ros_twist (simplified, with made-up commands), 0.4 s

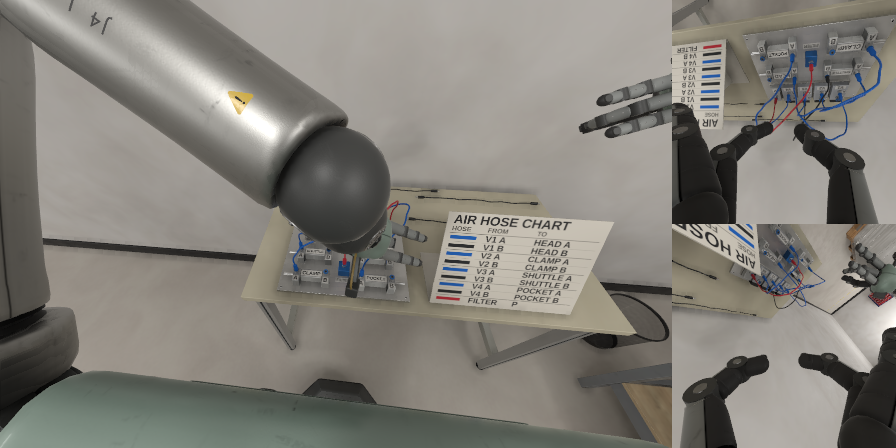R 555 -391 1367, 20 76 -61, -72 54 44, 30, tips 0 -25 129, 23 103 129, 0 23 130, -23 102 129. L 400 -28 1196, 52 -16 -84, 21 98 -5, 24, tips 0 21 145, 23 -100 131, 0 -20 147, -23 -101 130. Base. Head 6 49. Camera 124 5 1556, 65 7 -76, 10 -99 0

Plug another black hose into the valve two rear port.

right_twist: {linear: {x: 0.008, y: 0.000, z: -0.003}, angular: {x: 0.00, y: 0.00, z: 0.00}}
right_gripper: {position: 0.030}
right_thumb: {thumb_x: 0.000, thumb_y: 0.000, thumb_z: 0.000}
right_index: {index_x: 0.000, index_y: 0.000, index_z: 0.000}
right_middle: {middle_x: 0.000, middle_y: 0.000, middle_z: 0.000}
right_ring: {ring_x: 0.000, ring_y: 0.000, ring_z: 0.000}
left_twist: {linear: {x: 0.007, y: 0.000, z: -0.002}, angular: {x: 0.00, y: 0.00, z: 0.00}}
left_gripper: {position: 0.024}
left_thumb: {thumb_x: 0.000, thumb_y: 0.000, thumb_z: 0.000}
left_index: {index_x: 0.000, index_y: 0.000, index_z: 0.000}
left_middle: {middle_x: 0.000, middle_y: 0.000, middle_z: 0.000}
left_ring: {ring_x: 0.000, ring_y: 0.000, ring_z: 0.000}
cmd_vel: {linear: {x: 0.170, y: -0.005}, angular: {z: 0.005}}
head: {pan: 0.00, tilt: 0.00}
